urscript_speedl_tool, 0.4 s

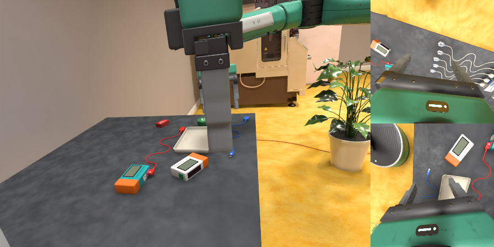R 81 211 666, 2 98 -22, -100 1 -4, 85. L 29 87 244, 0 100 0, -15 0 -99, 110. Camera 367, -4 35 94, 99 12 0

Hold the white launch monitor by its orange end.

speedl(in_tool([0.064, 0.127, 0.151, -0.41, 0.21, 1.42]), a=5) # right
rq_move(58) # right
speedl(in_tool([0.000, 0.001, 0.000, 0.00, 0.00, 0.00]), a=5) # left
rq_move(0) # left
